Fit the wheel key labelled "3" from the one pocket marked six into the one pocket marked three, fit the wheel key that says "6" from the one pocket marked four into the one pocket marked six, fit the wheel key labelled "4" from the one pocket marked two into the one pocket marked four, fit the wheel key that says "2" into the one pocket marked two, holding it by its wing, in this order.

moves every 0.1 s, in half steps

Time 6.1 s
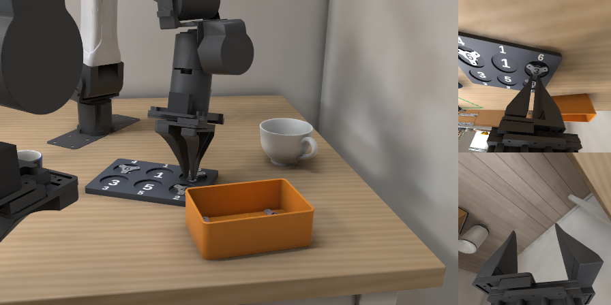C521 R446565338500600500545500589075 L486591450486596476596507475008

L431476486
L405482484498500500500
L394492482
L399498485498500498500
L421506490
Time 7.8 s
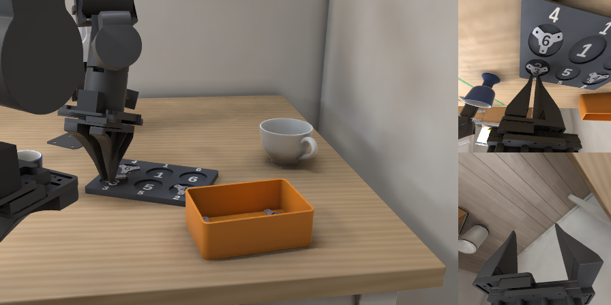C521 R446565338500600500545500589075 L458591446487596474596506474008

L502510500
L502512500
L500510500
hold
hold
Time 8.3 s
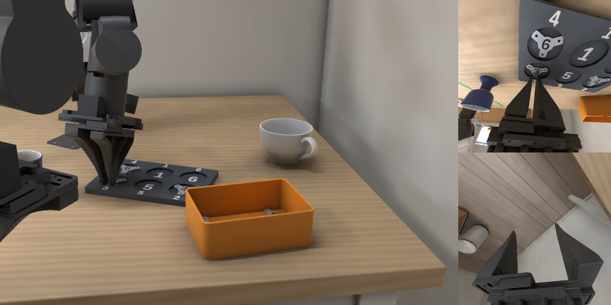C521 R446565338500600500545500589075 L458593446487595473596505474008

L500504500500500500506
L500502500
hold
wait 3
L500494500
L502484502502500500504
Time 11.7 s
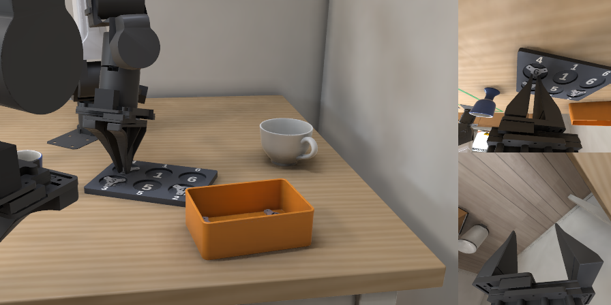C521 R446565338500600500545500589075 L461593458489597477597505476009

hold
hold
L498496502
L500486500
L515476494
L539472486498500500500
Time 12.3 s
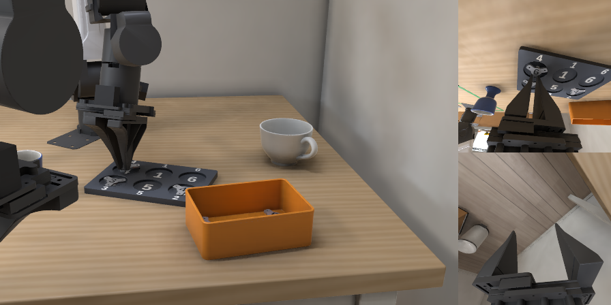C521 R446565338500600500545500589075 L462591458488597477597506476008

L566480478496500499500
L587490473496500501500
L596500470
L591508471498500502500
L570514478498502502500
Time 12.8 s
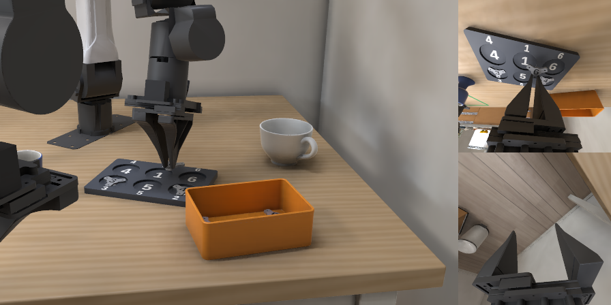C521 R446565338500600500545500589075 L481588451488596474597506477008

L545514484
L524512491
L511508496498500500500
hold
hold
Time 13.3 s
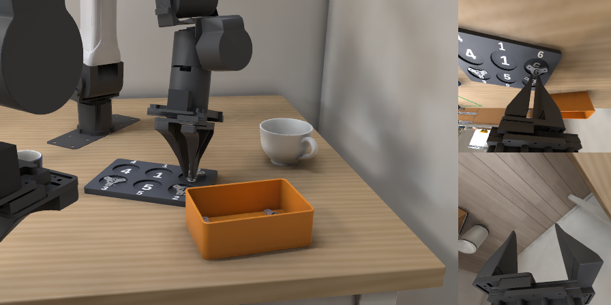C521 R446565338500600500545500589075 L487590450487596474597506476008

L500502500
hold
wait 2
L500502500
L499504504
hold
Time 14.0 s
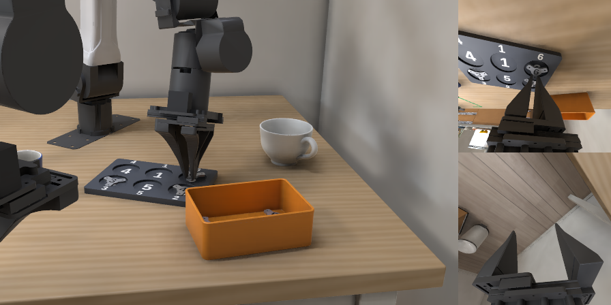C521 R446565338500600500545500589075 L487591450487596474597506476008

L498504502500500502500
L498508500
L500512500
L500510500
hold
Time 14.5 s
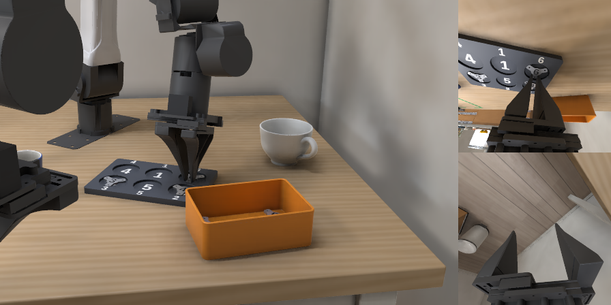C521 R446565338500600500545500589075 L486593451487596474597507476008

hold
L500504500500502500506
hold
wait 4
L500494500
L500484498500500500504
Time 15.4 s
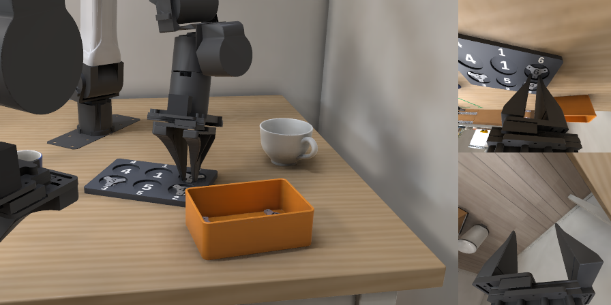C521 R446565338500600500545500589075 L486592451487596474597507476014

L500474486502500498500
L498472471507500497500
L493480454510500498500
L488494444513500496500
L489508454511500496500
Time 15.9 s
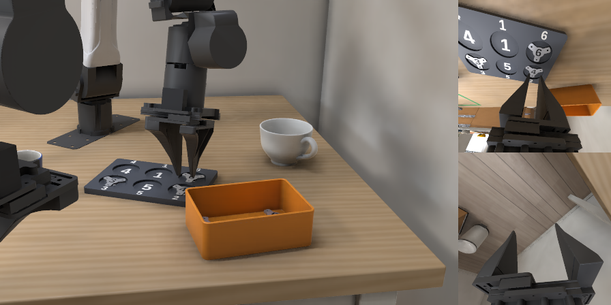C521 R446565338500600500545500589075 L485588443488597479597507476018

L492512473
L496512487504500501500
L501508494502500500500
hold
L502502500
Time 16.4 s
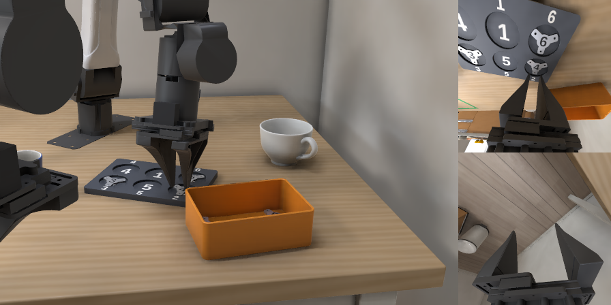C521 R446565338500600500545500589075 L484590440489598483597507476018

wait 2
L500506500500502500500
L500510500500504500500
L500514500
L500516500
hold
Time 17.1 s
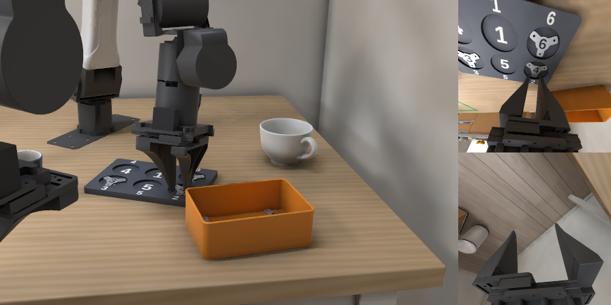C521 R446565338500600500545500589075 L484592440489598483596507475018

L500506500
L500506500500502500495
hold
L498504502500500500496
hold
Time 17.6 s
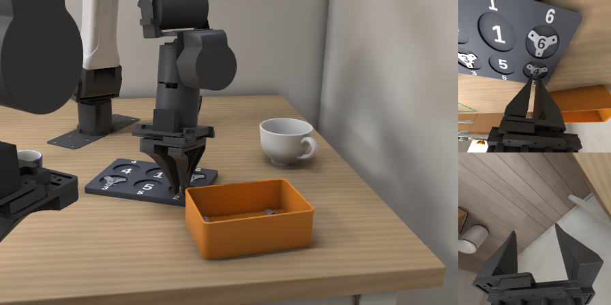C521 R446565338500600500545500589075 L484592439489598482596506474009

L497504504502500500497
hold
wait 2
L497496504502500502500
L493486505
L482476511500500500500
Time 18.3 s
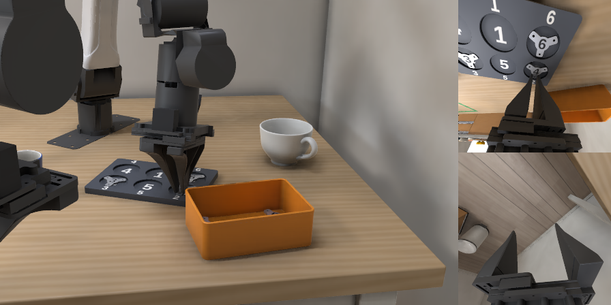C521 R446565338500600500545500589075 L484591440489598483596506474008

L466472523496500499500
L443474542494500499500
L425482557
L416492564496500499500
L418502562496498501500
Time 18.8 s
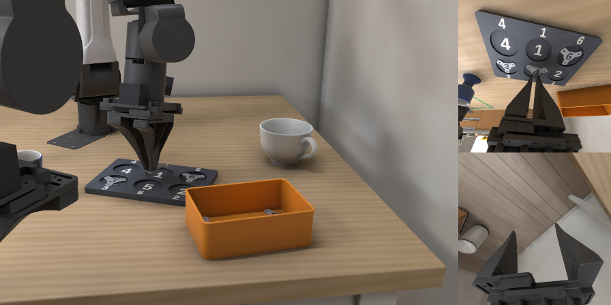C521 R446565338500600500545500589075 L471587449490597479596504474008

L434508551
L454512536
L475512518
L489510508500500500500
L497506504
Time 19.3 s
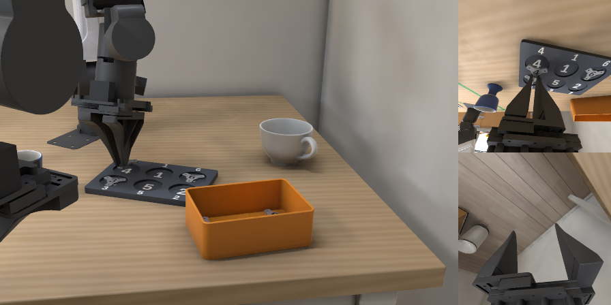C521 R446565338500600500545500589075 L461589457489597478596505474008

L499504504
hold
hold
hold
L500494500498504500500
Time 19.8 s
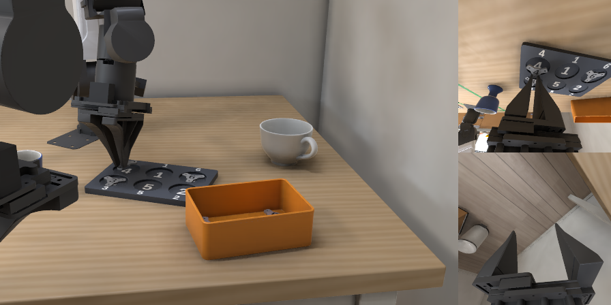C521 R446565338500600500545500589075 L461590457489597478596505474008

L500490500498510500500
L498488502496518501500
L498490502495526503500
L496492501493534503500
L496494501493538505500
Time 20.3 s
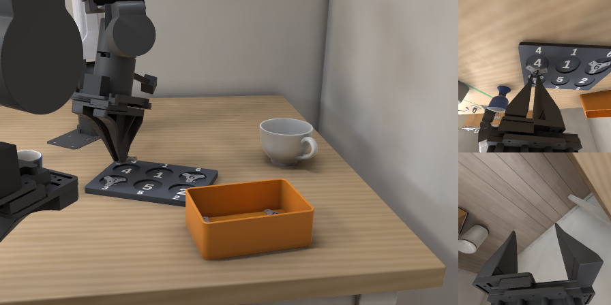C521 R446565338500600500545500589075 L460587458483596477590505456008

L495496503493540505500
L495498503493540505500
L495498503493540505500
L496500501493540507500
L496502501495538507500
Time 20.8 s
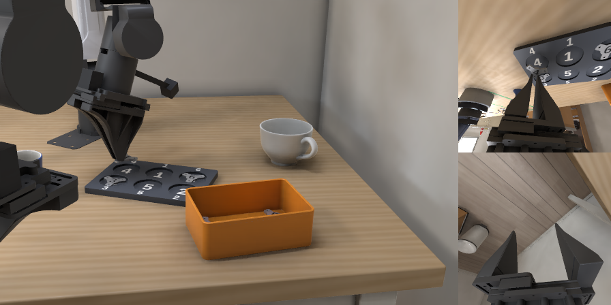C521 R446565338500600500545500589075 L459587458473594480573506432008

L496506501495536507500
L497508504497528506500
L498510502497520504500
L498510502
L500510502
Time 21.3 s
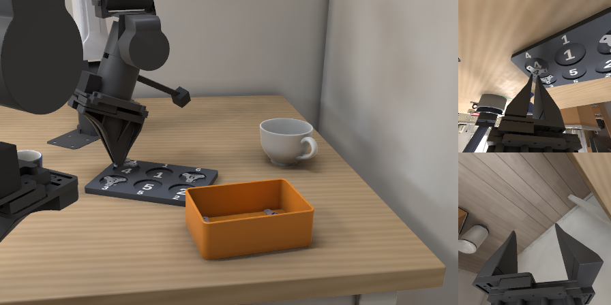C521 R446565338500600500545500589075 L459589459466593483558506419008

L500506500500502500500
hold
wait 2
L500504500500500502500
L500510500
L500514498
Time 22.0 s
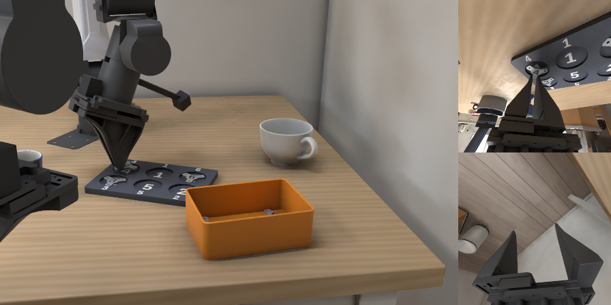C521 R446565338500600500545500589075 L459591459465592484557507418008

L500514498
L500510498
hold
hold
L500502498500500500506
hold
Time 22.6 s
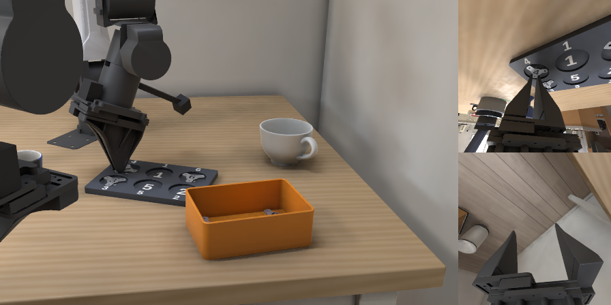C521 R446565338500600500545500589075 L459592459465592484557507418009

hold
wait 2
L500494498
L500484498500500500504
L507476493500492498500
L513472484501482496500
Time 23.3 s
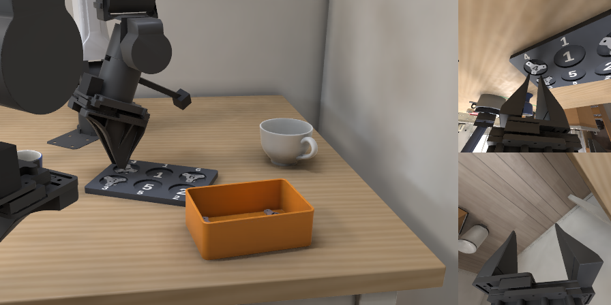C521 R446565338500600500545500589075 L459590459466593484558507419018

L520474475503472496500
L525476471503464494500
L527482468505460495500
L531484466505458493500
L532488464505458493500
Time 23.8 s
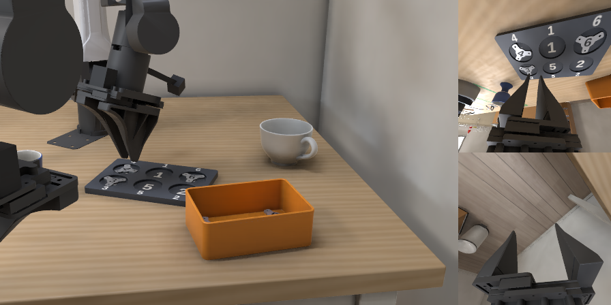C521 R446565338500600500545500589075 L465584452475594478579506438018

L531488466505458495500
L531488466507456495500
L531486466507458495500
L531488466507456495500
L529490466507458495500
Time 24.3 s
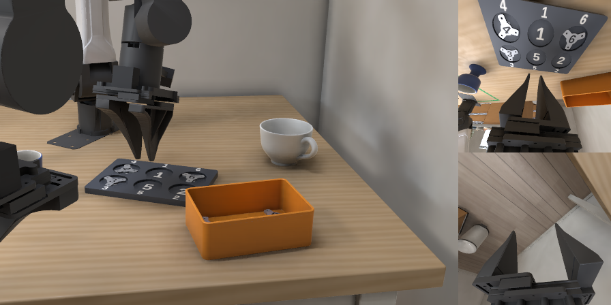C521 R446565338500600500545500589075 L472581443488596476596505472018

L531492466507458495500
L533490467507458497500
L531490468507458497500
L531490468509456497500
L531490468508456499500
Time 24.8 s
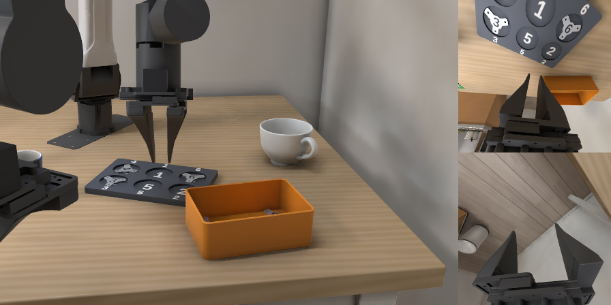C521 R446565338500600500545500589075 L480579436499598480600503507018

L531492468508458499500
L529492468508458499500
L529492468508458499500
L531492468508458501500
L531492468508458501500
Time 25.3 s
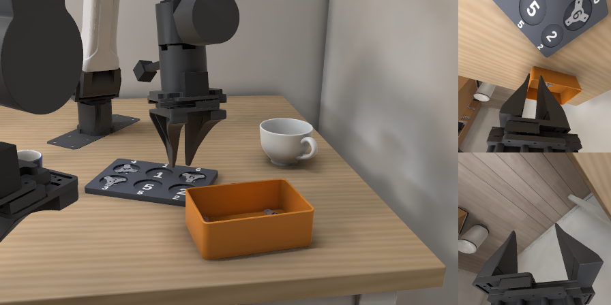C521 R446565338500600500545500589075 L487577428504599487592502540018

L531492468508458501500
L531490468508458503500
L531488468508456503500
L533488471508456503500
L532492473508458503500
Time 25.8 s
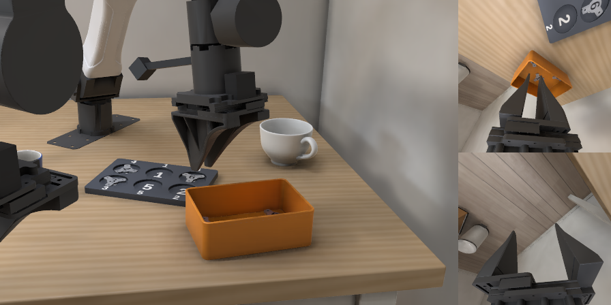C521 R446565338500600500545500589075 L494574421505600495573500569018

L528496474506460503500
L519498481502472502500
L511498492
hold
hold
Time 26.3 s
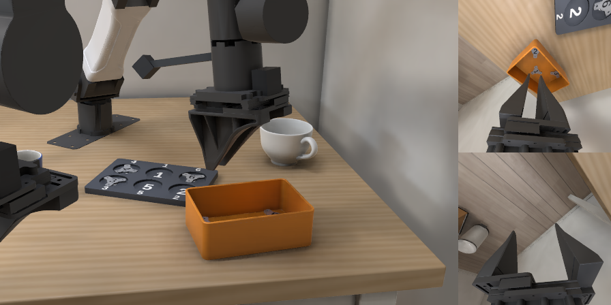C521 R446565338500600500545500589075 L497573418504600497561500579018

hold
L500504498
L500506498
L503514496502494500500
L505528495502488500500
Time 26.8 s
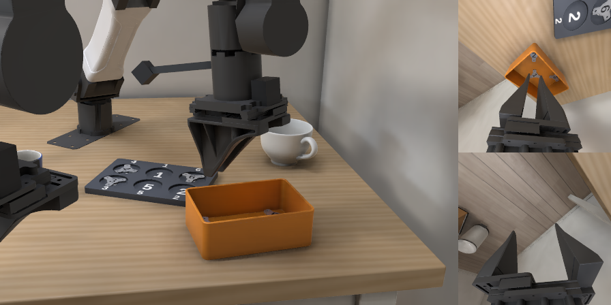C521 R446565338500600500545500589075 L497575418504600498560499580018

L509550491504480501500
L509570491506474501500
L503572496508478503500
L493562503505488505500
L493544505503496505500
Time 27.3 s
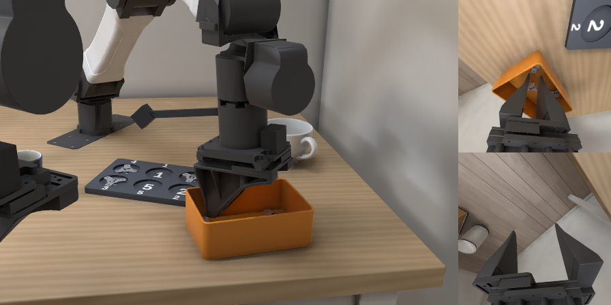C521 R446565338500600500545500589075 L497589417502600502548497588018

L495528503
L498514502
hold
hold
hold
L501502496
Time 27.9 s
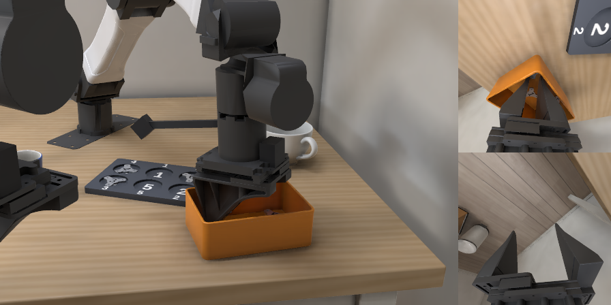C521 R446565338500600500545500589075 L497591417501600503548497588018

L503504492498500500500
L503504492
L501504494
L503508496
L500514498
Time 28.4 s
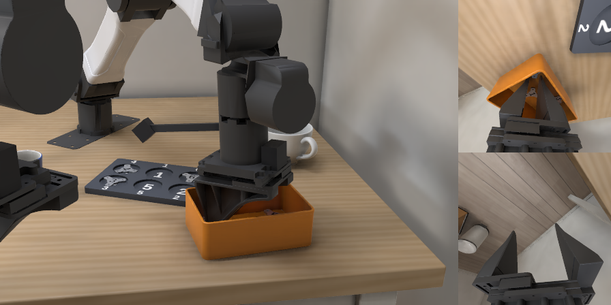C521 R446565338500600500545500589075 L497592416501600502548497588018

L498512498
L500510500500500500495
L500510500
L498510498500500500496
hold
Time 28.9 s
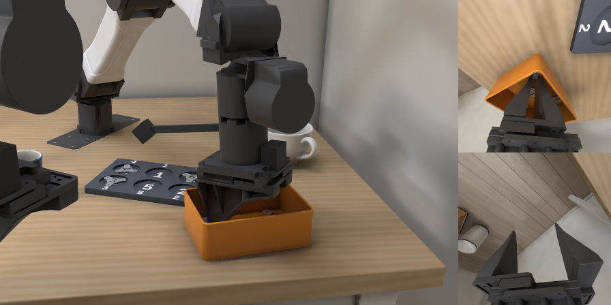C521 R446565338500600500545500589075 L497592416502600502548497588010

L500510498500500502497
hold
hold
L500510500500500500500
hold
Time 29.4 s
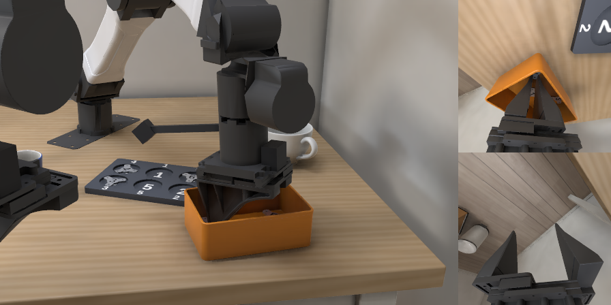C521 R446565338500600500545500589075 L497592416502600502548498588009

hold
L502496498500500500500
L505476497498500500500
L507448493494500497500
L509426495493500495500
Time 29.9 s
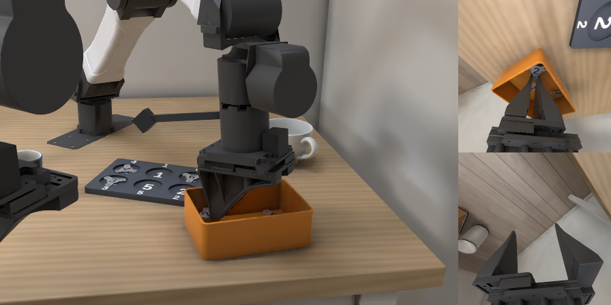C521 R446565338500600500545500589075 L498587415503600500548499588009

L504414511493500495500
L495418532493500495500
L481444556497500495500
L468474576501500496500
L460500589503500496500
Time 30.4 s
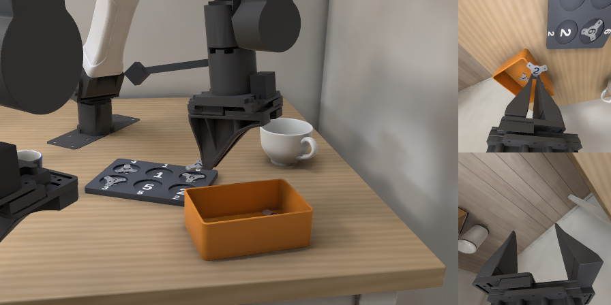C521 R446565338500600500545500589075 L495573426507600496547500588009

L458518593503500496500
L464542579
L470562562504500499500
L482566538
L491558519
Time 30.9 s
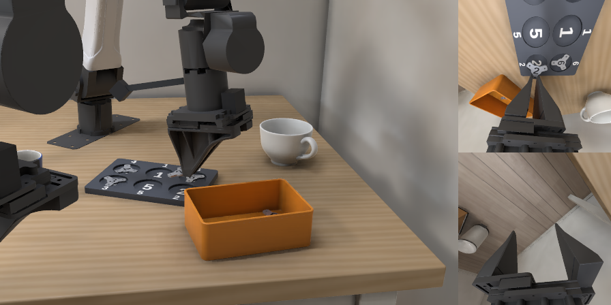C521 R446565338500600500545500589075 L489584440509600497547498588009

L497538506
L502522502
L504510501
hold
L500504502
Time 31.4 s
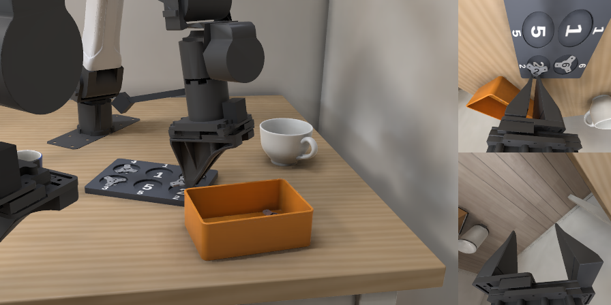C521 R446565338500600500545500589075 L489589440509600497547498588009

hold
hold
hold
L502494502499500496500
L502490502496500489500
L501494504492500483500
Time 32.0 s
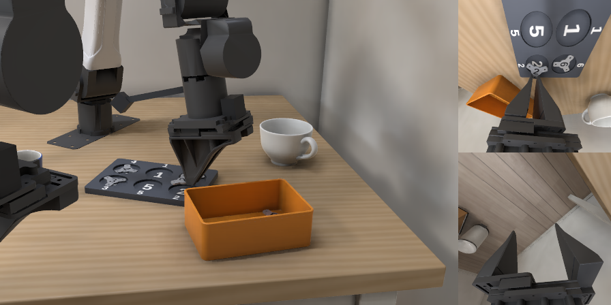C521 R446565338500600500545500589075 L489588441513599495547498588009

L499504506491502480500
L497512506492502487500
L499514504
hold
L500504500500500498500
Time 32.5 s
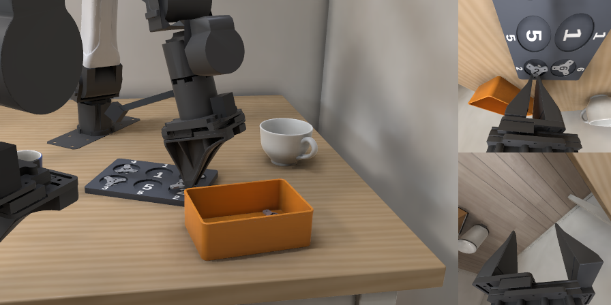C521 R446565338500600500545500589075 L488590442520598491548498588009

hold
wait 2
L501504496
L501506496
L503512496500500498500
L502514498
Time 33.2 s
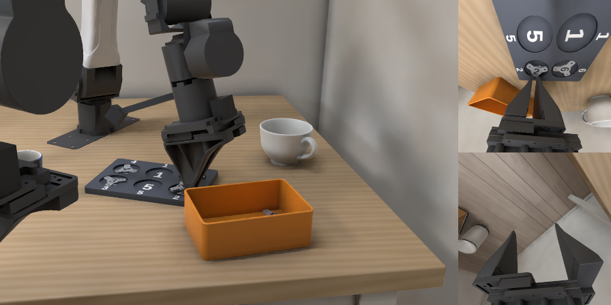C521 R446565338500600500545500589075 L488591441521597491548498588009

L500510498
hold
hold
L500502498500500500506
hold
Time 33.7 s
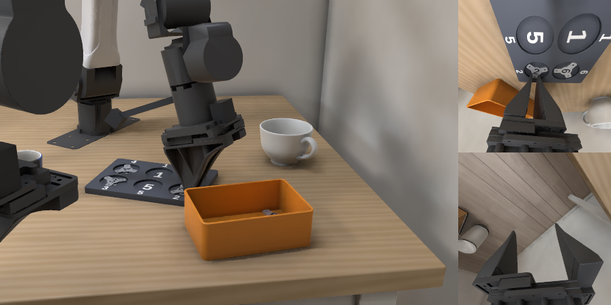C521 R446565338500600500545500589075 L488593441521597491548497588014

hold
hold
L500502500
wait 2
L500494500
L500482500500500500510
L500460500
L500440498500500500517
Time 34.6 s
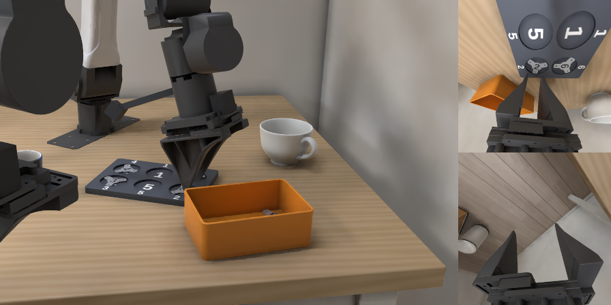C521 R446565338500600500545500589075 L488588441521597491548497588035

L501418496
L501404496
L500410498
L500430502
L500456502
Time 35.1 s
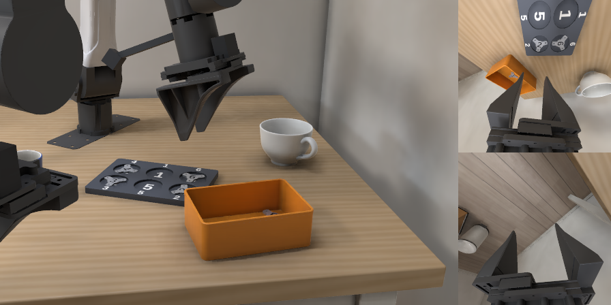C521 R446565338500600500545500589075 L489571440521597491548497588040

L500478500
hold
hold
hold
hold
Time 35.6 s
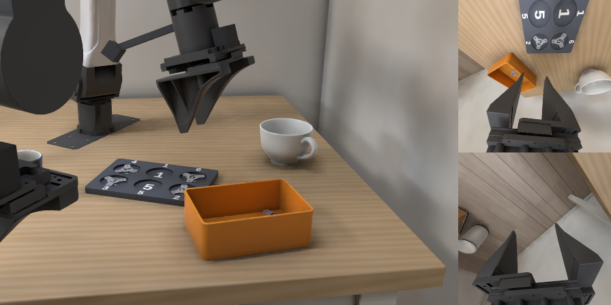C521 R446565338500600500545500589075 L489568440521597491548497588040

hold
hold
hold
hold
